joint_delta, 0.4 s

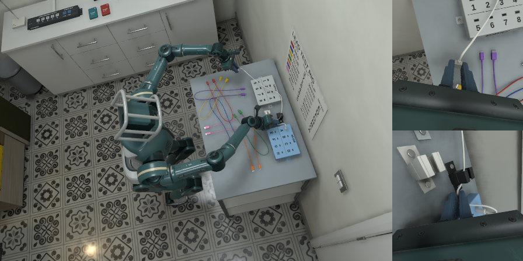R joints 91 2 -113 50 -125 42 -10, 741 -15 24, 79 6 -61, 61 -11 78, 8. L joints 98 58 -93 79 -86 66 -5, 608 356 95, 44 -19 -88, -43 -90 -2, 15. Torso joints 254. Base. Camera 402 -697 1699, -6 41 -91, 97 -20 -16

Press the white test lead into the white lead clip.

R502498503495509501489515 L527477465601432524684485 B500500500
